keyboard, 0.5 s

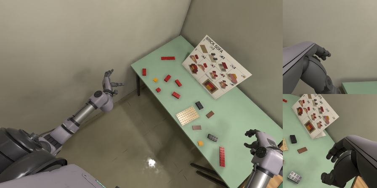R 556 725 24, 0 100 0, 47 0 88, 37, tips 15 22 124, 23 73 125, 5 74 125, -11 40 66, -27 37 60. L -163 778 419, 51 56 65, 65 25 -72, 96, tips 15 12 123, 26 -105 124, 5 -106 125, -16 -106 122, -40 -102 103. Base. Camera 1024, 0 93 36, 100 0 0

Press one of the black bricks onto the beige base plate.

R> f40 z5 thumb 0 -5 1 index 0 1 1 middle 0 2 0
